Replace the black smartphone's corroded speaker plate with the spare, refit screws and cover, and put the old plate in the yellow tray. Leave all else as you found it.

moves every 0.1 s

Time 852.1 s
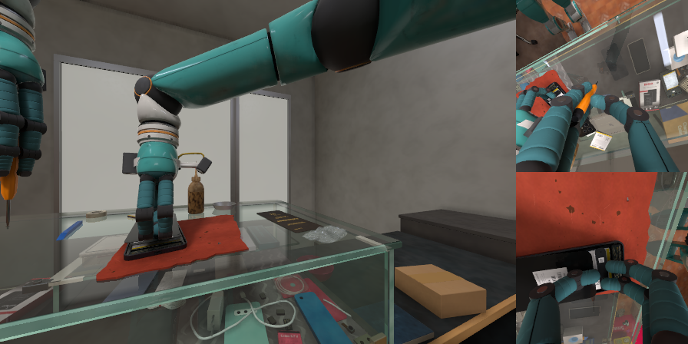C500 R462525311509598484546482413003t500489630i512513632m488506628e528455300 L422494301507600498401507512000t500492636i512477656m488486655e396446232 E478500

R500500500
hold
hold
R500501500499500500500t500504498i500493496
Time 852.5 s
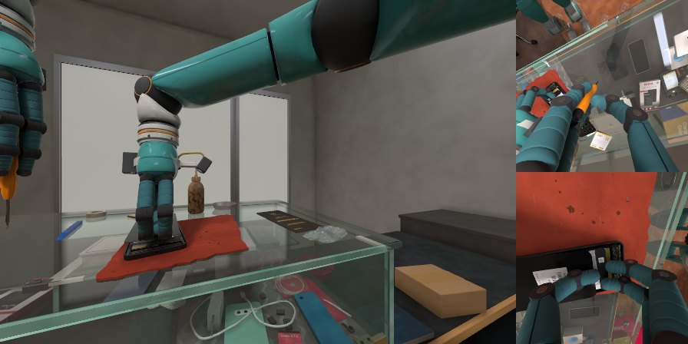C500 R462525311509598484546482413003t500489630i512513632m488506628e528455300 L422494301507600498401507512000t500493636i512477656m488486655e396446232 E478500

Rt500501499i500497499e498498499
R500500500t500499500i500501500m500501500
Rt500497500i500502500m500502500
Rt500496500i500504500m500504500
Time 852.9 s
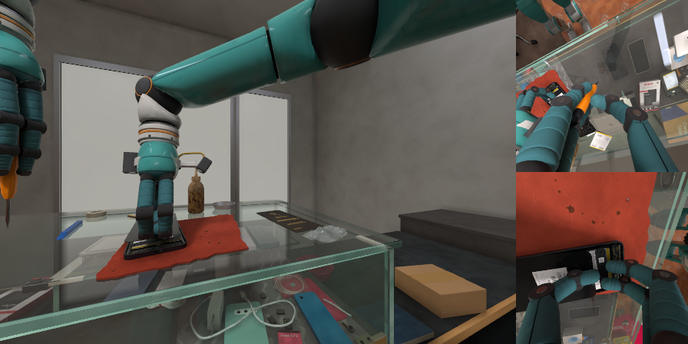C500 R462525311509598483546481414005t500488629i512513632m488506628e528454300 L422494301507600498401507512000t500493636i512477656m488486655e396446232 E478500

Rt500495500m500504500
hold
Rm500502500
Rt500498501
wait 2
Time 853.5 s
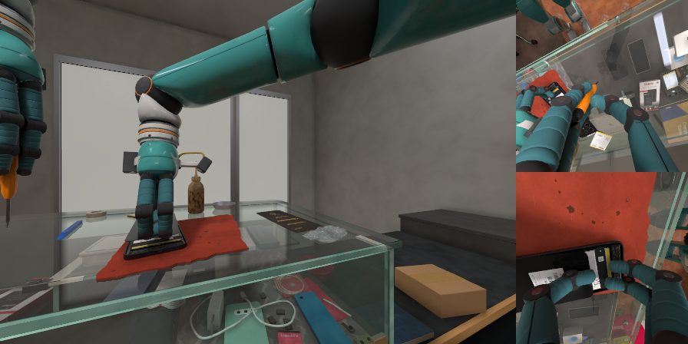C500 R462525311509598483546481413013t500483629i512517632m488511628e528454300 L422494301507600498401507512000t500492636i512477656m488486655e396446232 E478500

R500500500
Rt500499501
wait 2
R500499500
R500497500
